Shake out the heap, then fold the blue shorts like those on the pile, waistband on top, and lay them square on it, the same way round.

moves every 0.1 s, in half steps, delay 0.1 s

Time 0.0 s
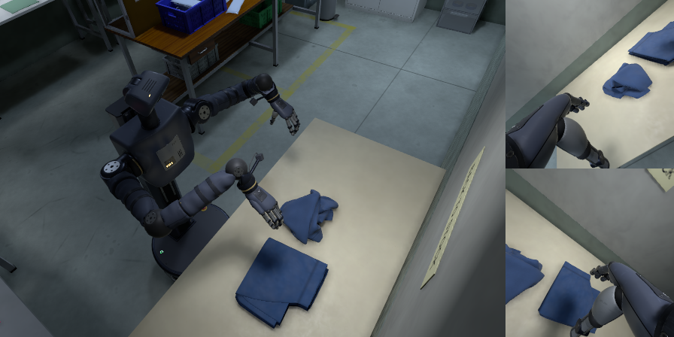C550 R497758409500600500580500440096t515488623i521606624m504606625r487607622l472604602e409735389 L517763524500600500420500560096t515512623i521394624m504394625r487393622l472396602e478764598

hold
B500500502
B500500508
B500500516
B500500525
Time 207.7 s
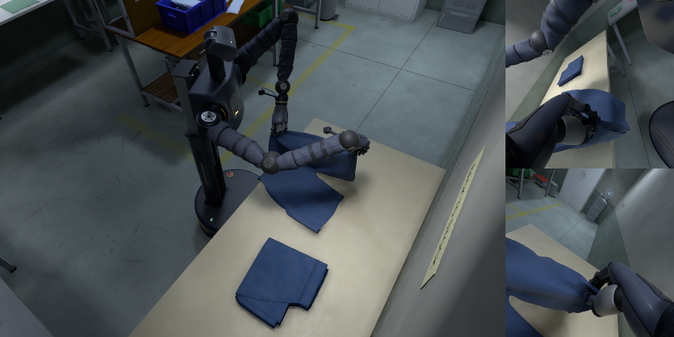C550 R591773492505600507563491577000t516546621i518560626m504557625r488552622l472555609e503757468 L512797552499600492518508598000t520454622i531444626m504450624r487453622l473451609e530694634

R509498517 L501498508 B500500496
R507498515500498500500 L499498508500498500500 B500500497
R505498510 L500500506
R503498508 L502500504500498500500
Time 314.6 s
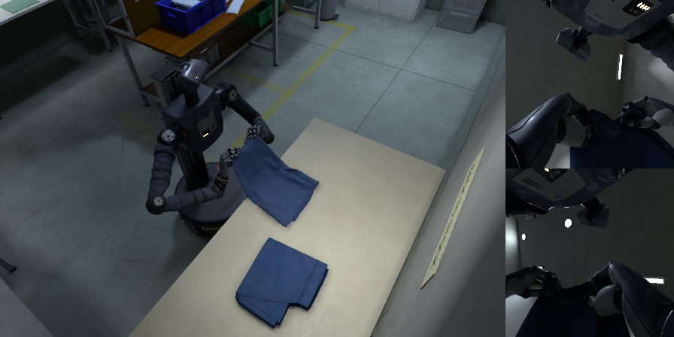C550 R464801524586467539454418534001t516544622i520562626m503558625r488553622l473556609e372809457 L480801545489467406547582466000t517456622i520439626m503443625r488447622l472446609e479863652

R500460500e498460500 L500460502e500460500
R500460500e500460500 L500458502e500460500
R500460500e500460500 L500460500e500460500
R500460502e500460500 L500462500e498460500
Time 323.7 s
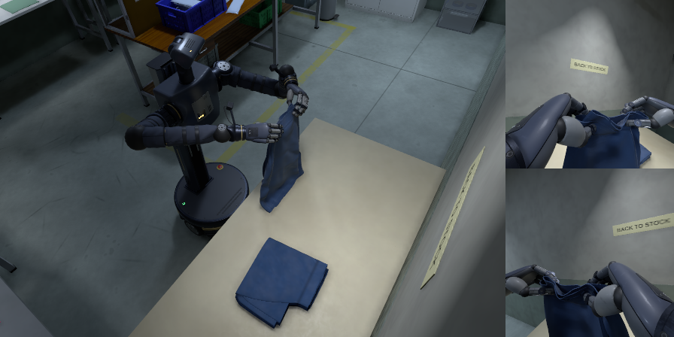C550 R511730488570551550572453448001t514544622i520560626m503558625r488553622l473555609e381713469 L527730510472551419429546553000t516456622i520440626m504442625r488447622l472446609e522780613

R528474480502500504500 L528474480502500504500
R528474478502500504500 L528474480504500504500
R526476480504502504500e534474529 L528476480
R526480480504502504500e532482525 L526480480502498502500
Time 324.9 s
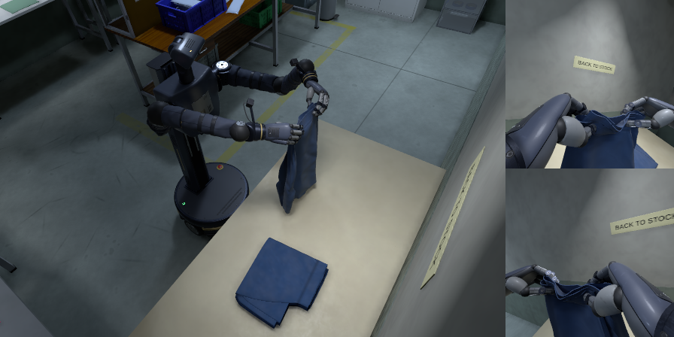C550 R529719475566553553575462446001t514544622i520560626m503558625r488553622l473555609e403701484 L545719497468553422426538555000t516456622i520440626m504442625r488447622l472446609e521762599

R521492486500500502500e528512504 L521490486502500502500
R519492486502500502500e528512502 L519492486
R517492485e526512502 L517494485502498502500
R515494487502500502500e524512504 L515494487
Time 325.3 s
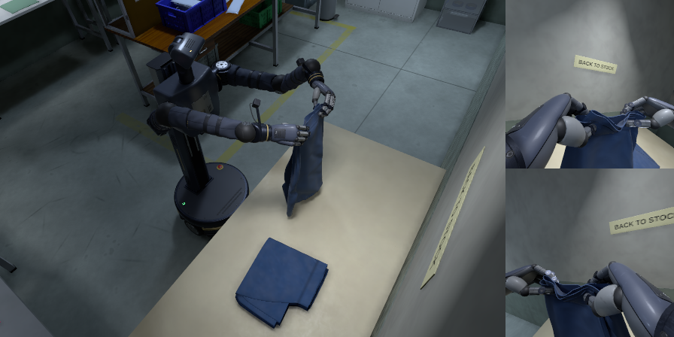C550 R534717472565553554575464445001t514544622i520560626m503558625r488553622l473555609e409704485 L550717493467554422426536556000t516456622i520440626m504442625r488447622l472446609e519757595

R513496491e522510504 L513494491
R511496493500502502500e518508503 L510494495502500502500
R504496496
L500498500
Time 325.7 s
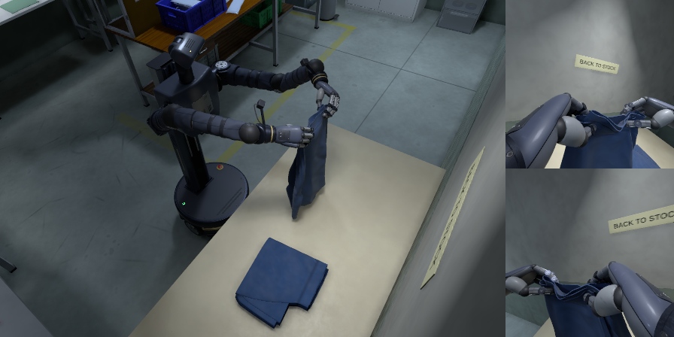C550 R537717469564554554576465445001t514544622i520560626m503558625r488553622l473555609e414706486 L553717491467554423425535556000t516456622i520440626m504442625r488447622l472446609e518753592

hold
hold
R500498500
hold
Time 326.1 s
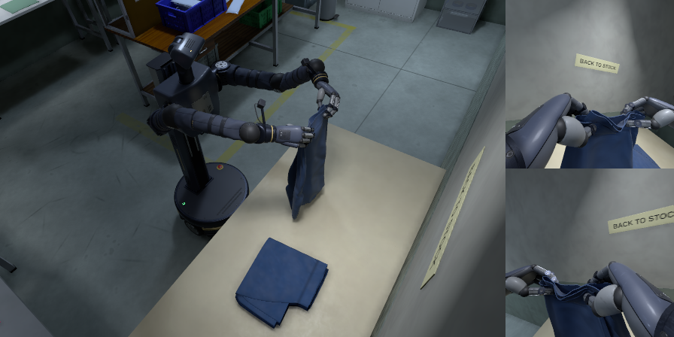C550 R537717469565554554575465444001t514544622i520560626m503558625r488553622l473555609e414706486 L553716491467554423425534556000t516456622i520440626m504442625r488447622l472446609e518753592

L502498502
hold
hold
hold
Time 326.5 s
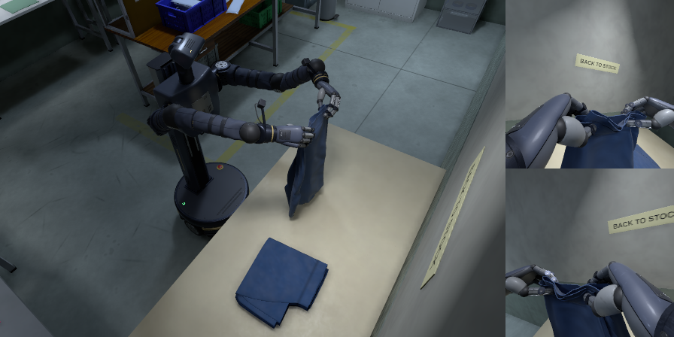C550 R537716469565554554575465444001t514544622i520560626m503558625r488553622l473555609e415707486 L554716491467554423425534556000t516456622i520440626m504442625r488447622l472446609e518752592

hold
hold
hold
hold
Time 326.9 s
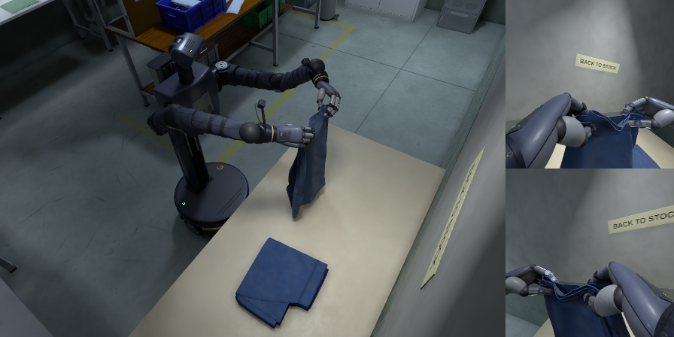C550 R537717469565554554575465444001t514544622i520560626m503558625r488553622l473555609e415707486 L554716491467554423425534556000t516456622i520440626m504442625r488447622l472446609e518752592

hold
hold
hold
hold
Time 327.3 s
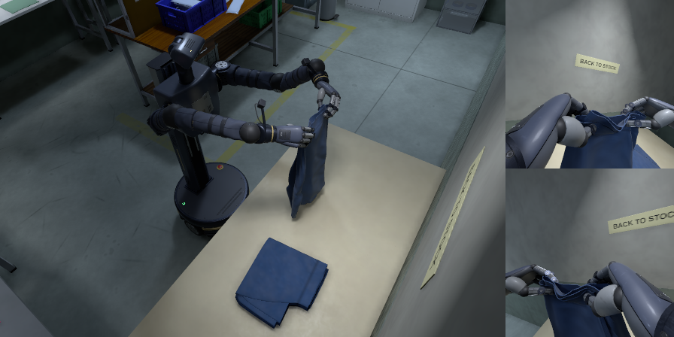C550 R537717469565554554575465444001t514544622i520560626m503558625r488553622l473555609e415707486 L554716491467554423425534556000t516456622i520440626m504442625r488447622l472446609e518752592

hold
hold
hold
hold
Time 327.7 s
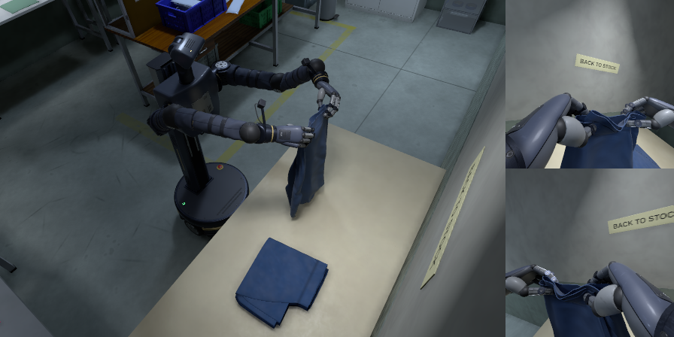C550 R537717469565554554575465444001t514544622i520560626m503558625r488553622l473555609e415707486 L554716491467554423425534556000t516456622i520440626m504442625r488447622l472446609e518752592

hold
hold
hold
hold
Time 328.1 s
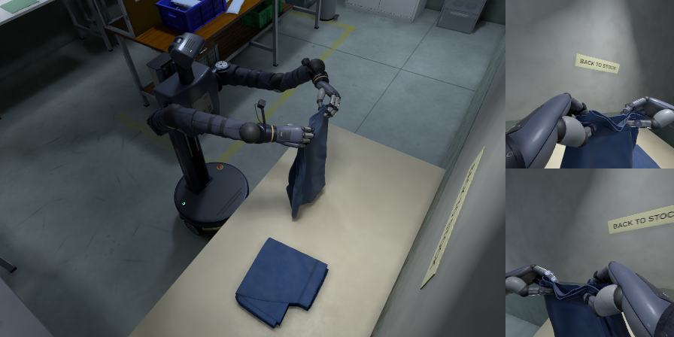C550 R537717469565554554575465444001t514544622i520560626m503558625r488553622l473555609e415707486 L554716491467554423425534556000t516456622i520440626m504442625r488447622l472446609e518752592

hold
hold
hold
hold
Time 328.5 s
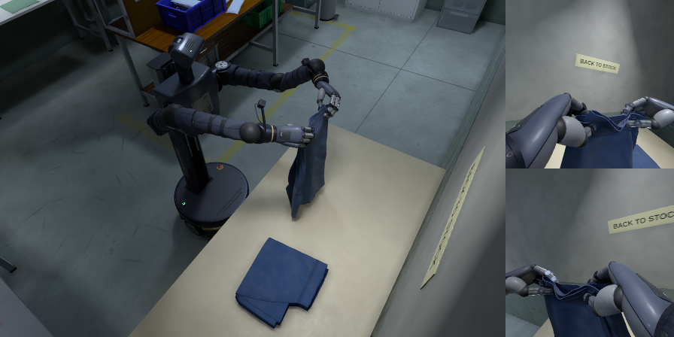C550 R537717469565554554575465444001t514544622i520560626m503558625r488553622l473555609e415707486 L554716491467554423425534556000t516456622i520440626m504442625r488447622l472446609e518752592

hold
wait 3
R468520521 L470520524
R438542543502500500500 L438542547498500498500
R423548556 L423552556
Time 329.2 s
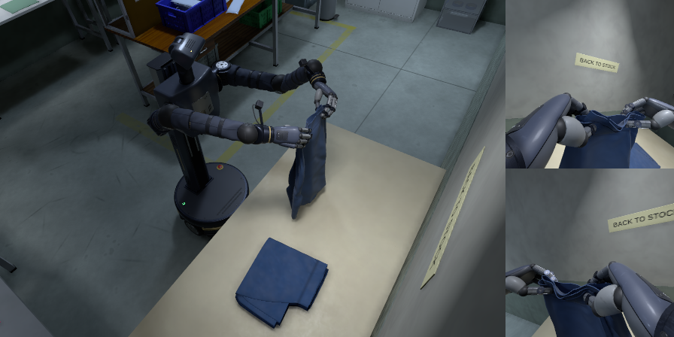C550 R533720472565554554575466444001t514544622i520560626m503558625r488553622l473555609e411705485 L550720494467554423424534556000t516456622i520440626m504442625r488447622l472446609e519756594

R423548556498498500500i500480492 L423550558e515576565
R425552556498498500500 L425554556500500500500e508570567
R427556554498498500500 L427556554500500498500e503564562
R427554554498498498500 L427556554500502498500e497562558
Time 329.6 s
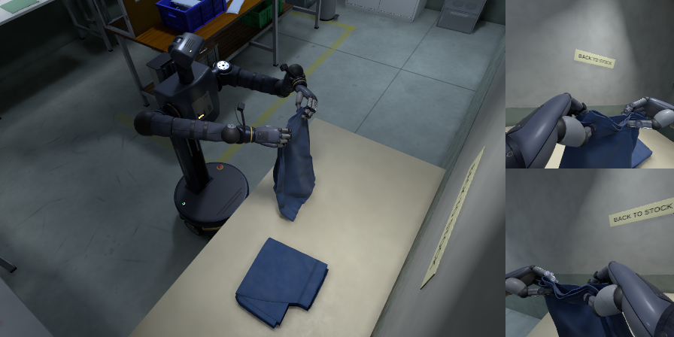C550 R517731484565553554575465444001t514544622i519560626m503558625r488553622l473555609e390705477 L533731506469554422424536555000t516456622i520440626m504442625r488447622l472446609e523774608

R427554554 L425554554e493556556
R427554554e439552463 L425554554500502500500e491552559
R427554554498498500500e443562463 L427554554498502498500
R431558552e451564468 L431556552
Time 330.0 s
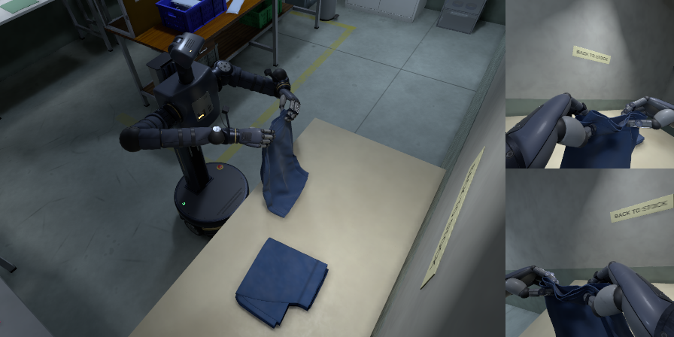C550 R501743496566553553575463444001t514544622i519560626m503558625r488553622l473555609e375715468 L517744518469553421425537555000t516456622i520440626m504442625r488447622l472446609e521787621

R436558549498500498500e458562474 L434558549
R442558543 L440558545500500498500
R449554538498498498500 L449554540
R457548533 L457548533498502498500
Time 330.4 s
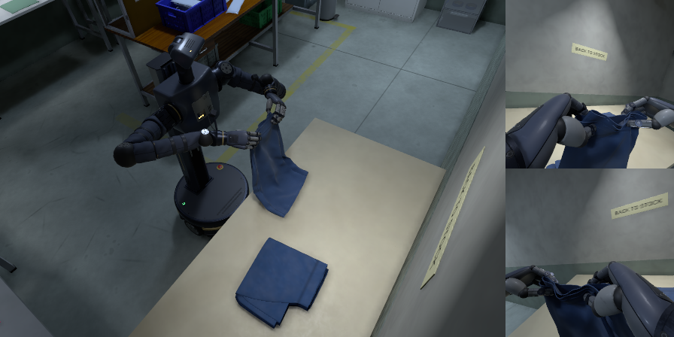C550 R487756506567553552574461445001t514544622i519560626m503558625r488553622l473555609e366730461 L503756528470553421426539554000t516456622i520440626m504442625r488447622l472446609e517798633

R466540525 L466540525
R474530520 L474530518
R483520513498500498500 L483520513500500498500
R491510507 L491510507
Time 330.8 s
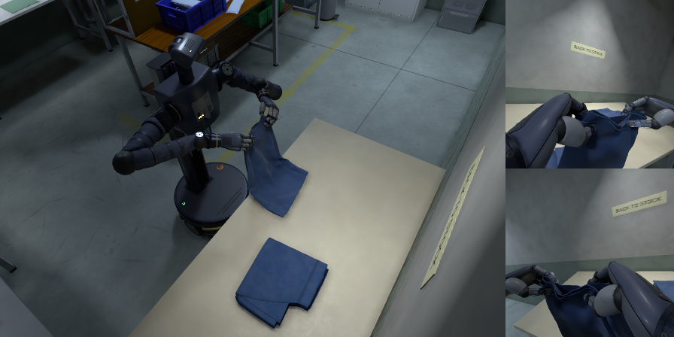C550 R480764511567553552574460445001t514544622i519560626m503558625r488553622l473555609e362739459 L497764533470552420426540554000t516456622i520440626m504442625r488447622l472446609e512804641

L496502504
hold
hold
hold
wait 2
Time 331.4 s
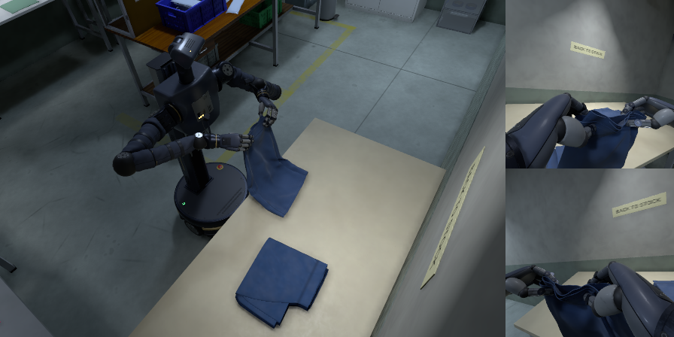C550 R479765512568552552573459446001t514544622i519560626m503558625r488553622l473555609e361740459 L495765534470553420427541554000t516456622i520440626m504442625r488447622l472446609e511805642

R498498502502500504500 L500498502500502504500
R498496504501500506500 L500498504501502506500
R498494506501500508500 L500498506501500508500
R497494508501500508500e502484504 L500496506501500508500
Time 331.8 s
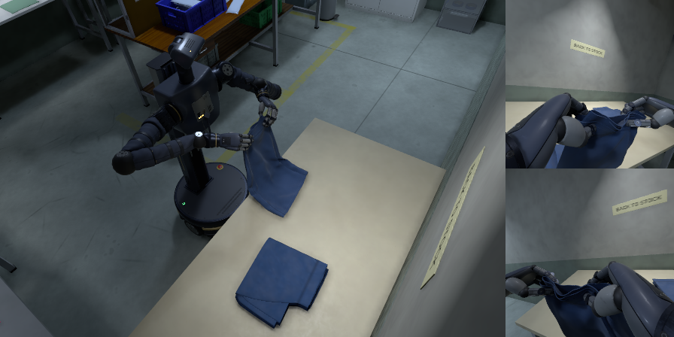C550 R479765513566554553575462445001t514544622i519560626m503558625r488553622l473555609e361739459 L495765534468552421426538555000t516456622i520440626m504442625r488447622l472446609e511805643

R497492510501502508500e502484502 L499496508501502508500
R495490510501502508500e503478506 L499496508501502508500
R495490510501500508500 L497496508503500508500
R497490510501500508500 L497496510503500506500
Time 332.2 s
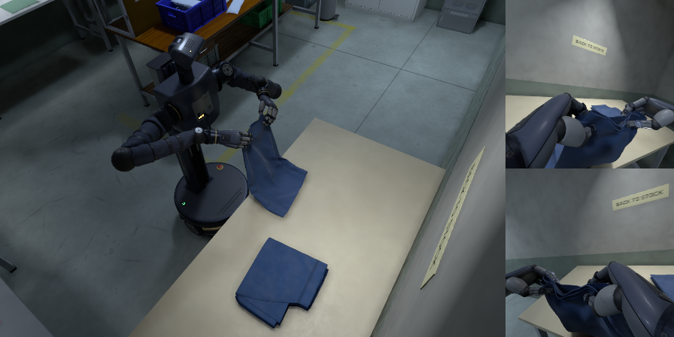C550 R478763515563557553576467444001t514544622i519560626m503558625r488553622l473555609e362735460 L495764536464551422424533556000t516456622i520440626m504442625r488447622l472446609e511804644

R497490510501502506500 L497496510501500506500
R495492512501502508500 L499496510501502508500
R495490512501500508500 L499496508501502508500
R497490510501500508500 L499494508501500506500
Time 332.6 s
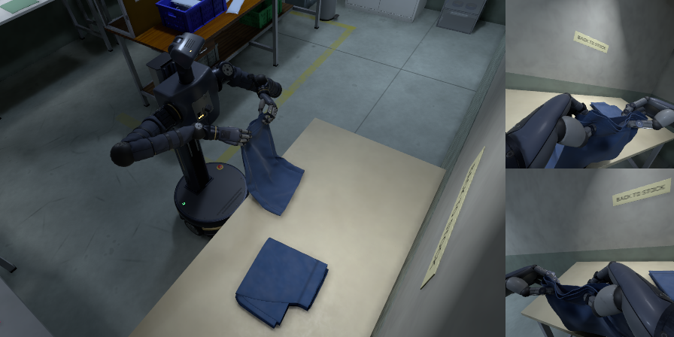C550 R477761517560560553578473443001t514544622i519560626m503558625r488553622l473555609e363729462 L494763538461550423423528557000t516456622i520440626m504442625r488447622l472446609e512803645

R497490510501502508500 L497496510503500506500
R497490510501502506500 L497496508503502508500
R497492508501500506500 L497496508501502508500
R497494508501500508500 L500496506501500508500
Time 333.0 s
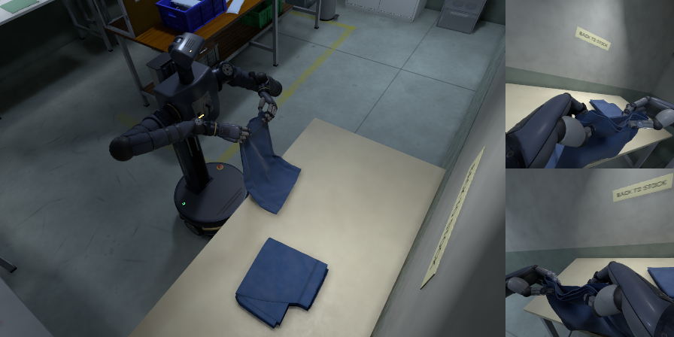C550 R477759519557562554579477442001t514544622i519560626m503558625r488553622l473555609e363724464 L494762540457549424422522558000t516456622i520440626m504442625r488447622l472446609e512802646

R497494508501500508500e501486506 L500498506501500508500
R498494506501502508500e502494502 L500498506501502506500
hold
hold
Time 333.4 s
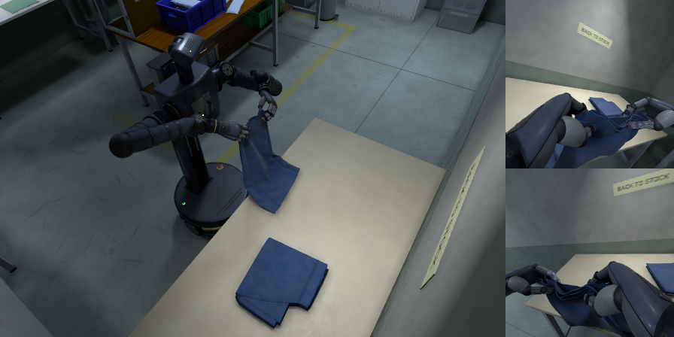C550 R476759520554565554579483442001t514544622i519560626m503558625r488553622l473555609e364721466 L494762541455547424421518559000t516456622i520440626m504442625r488447622l472446609e512802647

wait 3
L498500500
hold
hold
L500500500
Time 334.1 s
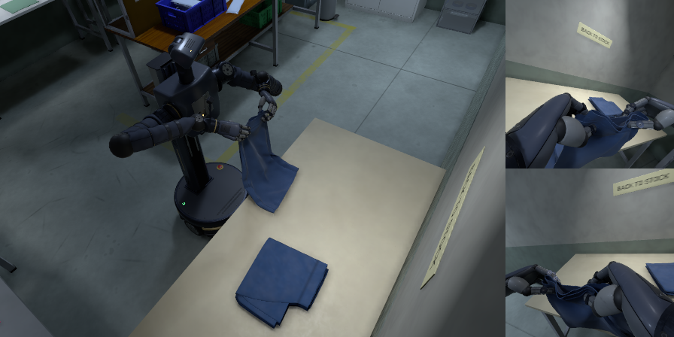C550 R476759520554565554579483442001t514544622i519560626m503558625r488553622l473555609e364721466 L494762541455547425421518559000t516456622i520440626m504442625r488447622l472446609e512802646

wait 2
R504502496504498500500 L504502498504498502500
R511506493506498500500 L508504495508498503500
R515512487508498501500 L511504491508498501500
R517514487508498501500 L515504491508496501500
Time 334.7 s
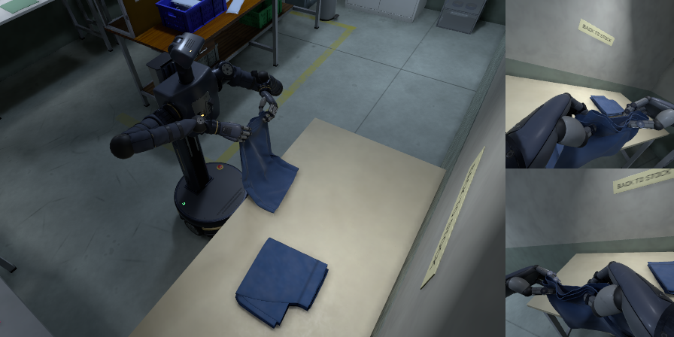C550 R478760519553563556580485442001t514544622i519560626m503558625r488553622l473555609e364722465 L495763540455550426420515559000t516456622i520440626m504442625r488447622l472446609e513801645

R519514486508498501500 L517506491508496501500
R521514486506498500500 L517508489508498501500
R523516484506498500500 L519508490506498500500
R523516484508496501500e518506496 L521508488506496500500
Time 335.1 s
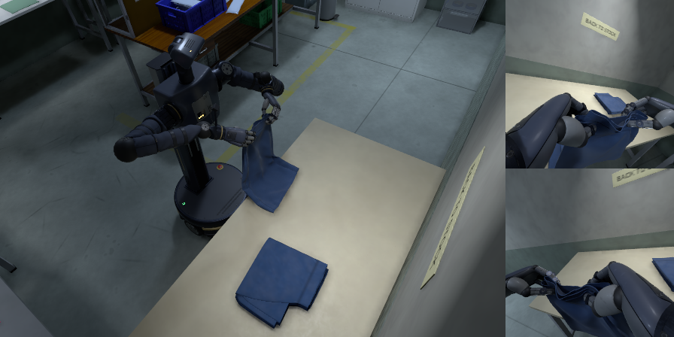C550 R482762517552561560581488443001t514544622i519560626m503558625r488553622l473555609e367725463 L498764538456553428419512558000t516456622i520440626m504442625r488447622l472446609e515799643

R523516484508498501500e518504496 L519508488508496501500
R523516484506498500500e518506496 L517508489508498501500
R521516486504498502500e520504498 L519510490506498500500
R521516486504498502500e520498500 L521514488504498502500
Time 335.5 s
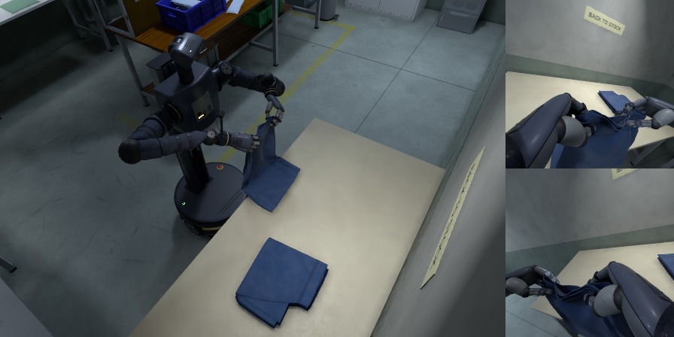C550 R488766513550557565583492444001t514544622i519560626m503558625r488553622l473555609e372726462 L503767535457557430418508556000t516456622i520440626m504442625r488447622l472446609e516798641

R523516486504500502500e524494502 L523516488502498504500
R525518486502500504500e526492504 L523516488502498504500
R525518486502498504500 L523516488502498504500
R523518484502498504500 L521518486504498504500
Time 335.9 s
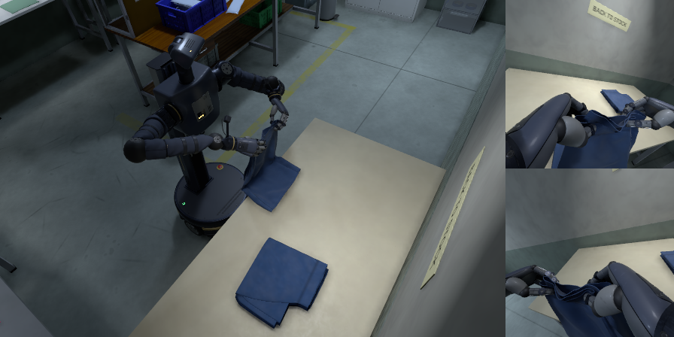C550 R493770510548557567583495445001t514544622i519560626m503558625r488553622l473555609e377725463 L508770532457557430417504555000t516456622i520440626m504442625r488447622l472446609e516799639

R523516484502498504500 L521518486504498502500
R523516486502498504500 L521518488502498502500
R521516486502500504500 L523518488502498504500
R521518486504500504500 L523518488504496504500
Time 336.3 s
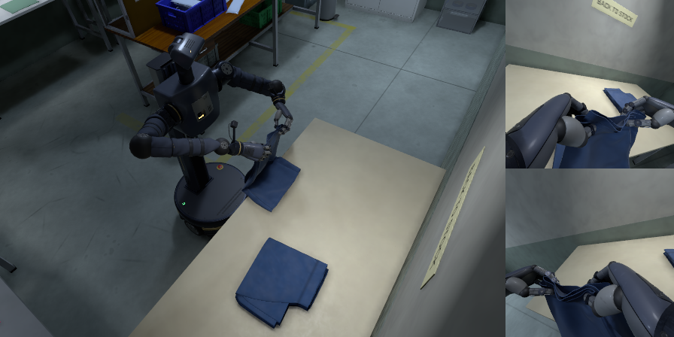C550 R498774506545557569584499446001t514544622i519560626m503558625r488553622l473555609e383722464 L513775529456557431416501554000t516456622i520440626m504442625r488447622l472446609e515800638

R521520486504500504500 L521520488504498504500
R521520488504500504500 L519520488504500504500
R521522488502500504500 L519522488504500504500
R521524488502500504500 L521522488502500504500
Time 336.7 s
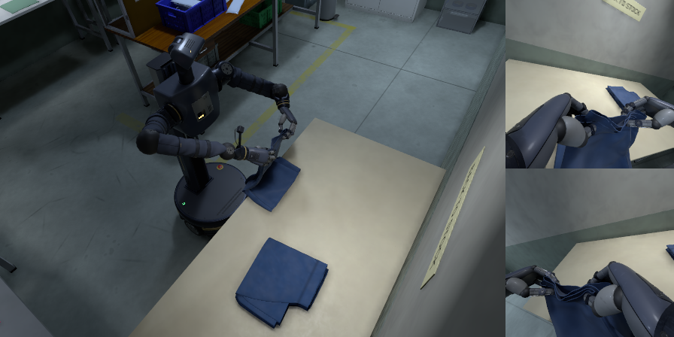C550 R503779503543557570585503447001t514544622i519560626m503558625r488553622l473555609e390719467 L517779526454558432416497554000t516456622i520440626m504442625r488447622l472446609e515801636

R519524486503500506500 L521524488503500506500
R519524486503500506500 L521524488
R521522488504502504500 L521522488504498504500
R519522490504502504500e530504506 L519522488503498506500
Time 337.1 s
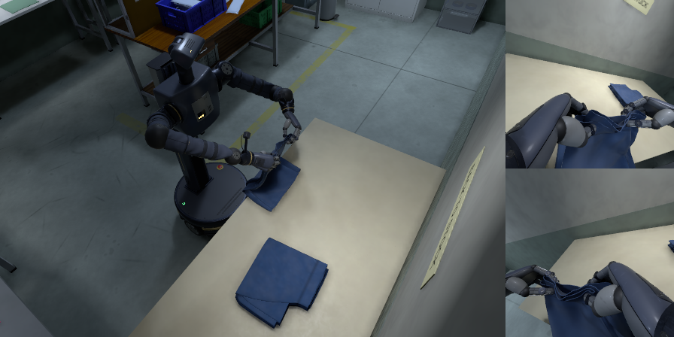C550 R507784500540557572584507447001t514544622i519560626m503558625r488553622l473555609e398716471 L522785523452557433416493554000t516456622i520440626m504442625r488447622l472446609e514802635

R515520487503500506500e526504506 L515520489504500504500
R515518489501500506500e522508502 L515518491504500504500
R513516491502500504500e518512500 L513514493504500504500
R510512495504500504500e514508501 L510512495504500504500
